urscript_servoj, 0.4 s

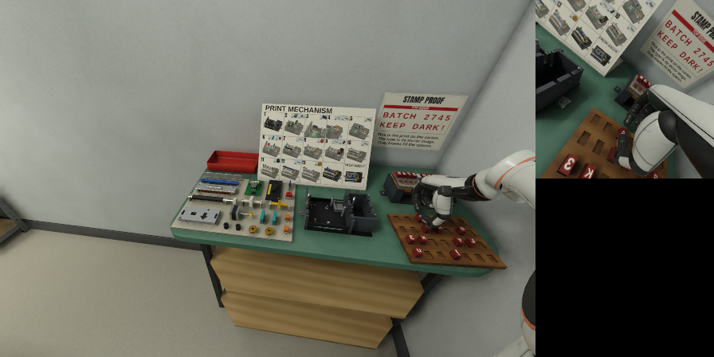R joints 26 5 105 19 51 -70, 613 -154 29, 0 0 -100, 98 21 0, 8, tips 24 46 155, 25 88 156, 9 62 105, -14 57 94, -30 55 84. Torso joints 304. Base. Camera 25 180 535, 77 22 -60, 28 -96 0
servoj([0.4460, 0.0931, 1.8250, 0.3298, 0.8900, -1.2145])
rq_move(240)
set_thumb([0.024, 0.046, 0.155])
set_index([0.025, 0.088, 0.156])
set_middle([0.009, 0.062, 0.105])
set_ring([-0.014, 0.057, 0.094])
set_little([-0.030, 0.055, 0.084])
set_torso([0.304])
set_base([0.000, 0.000, 0.0000])

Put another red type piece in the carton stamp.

servoj([0.4468, 0.0971, 1.8326, 0.3390, 0.8795, -1.2208])
rq_move(242)
set_thumb([0.024, 0.047, 0.155])
set_index([0.025, 0.087, 0.156])
set_base([0.000, 0.000, 0.0003])
